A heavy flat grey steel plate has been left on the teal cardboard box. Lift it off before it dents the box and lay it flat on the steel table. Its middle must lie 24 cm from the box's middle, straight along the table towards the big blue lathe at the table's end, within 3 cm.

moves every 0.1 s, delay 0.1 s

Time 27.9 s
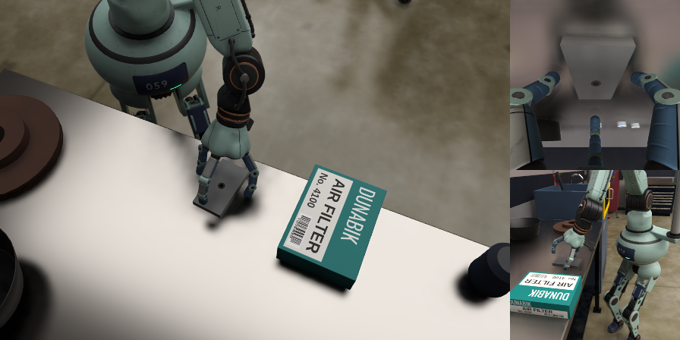C558 R480692364476586455555474421113t500431646i557534647m450529647e463569436

R503473505
R504467508501500500500t500505500m498501500
R505461509502500499500
R505460509502500499500
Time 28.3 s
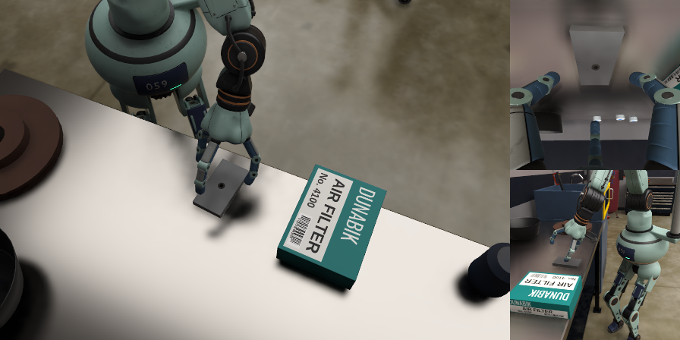C558 R482679367476586456555475421111t500436646i555532647m446532647e458563444

R505463509502500499500
R504469508502500499500
R503479505
R501489502501501500500
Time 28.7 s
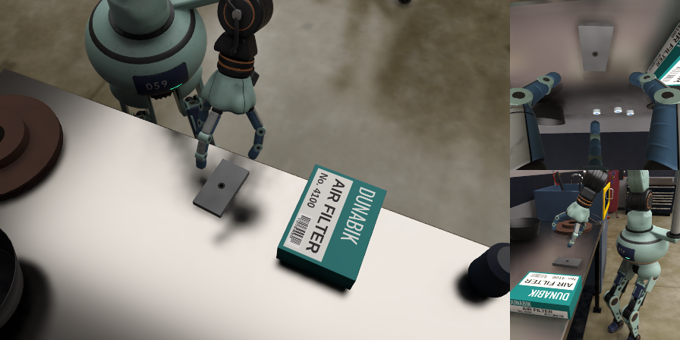C558 R484664371478588458555476420111t500436646i555532647m445532647e453558452

R501495500
hold
hold
hold
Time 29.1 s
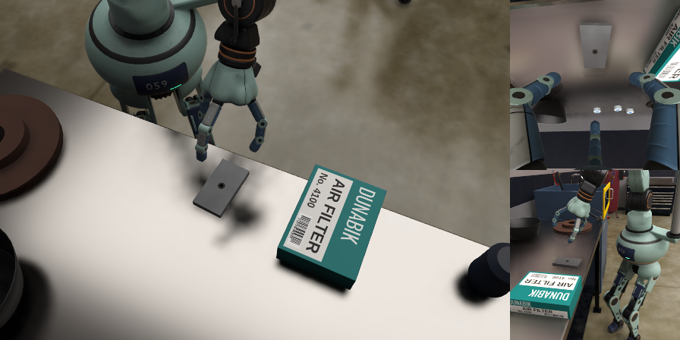C558 R484662371478588459554476420111t500436646i555532647m445532647e452558452

hold
hold
hold
hold
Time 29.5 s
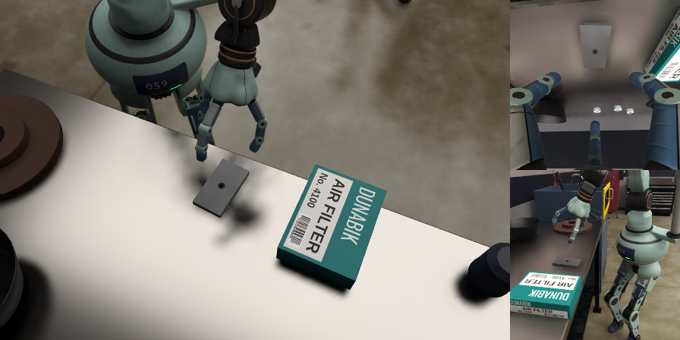C558 R484662371478588459554476420111t500436646i555532647m445532647e452558452

hold
hold
